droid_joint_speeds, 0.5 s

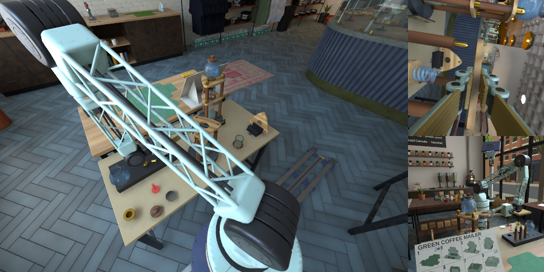R joints -19 59 130 -70 85 97, 547 -155 991, -2 -100 -4, 1 -4 100, 11. Torso joints 154. Base. Camera 43 163 1581, 53 -40 -75, -60 -80 0

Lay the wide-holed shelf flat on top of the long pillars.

[-0.03, 0.07, -0.04, 0.01, 0.05, 0.05, 1.00, 0.000, 0.000, 0.000, 0.000]
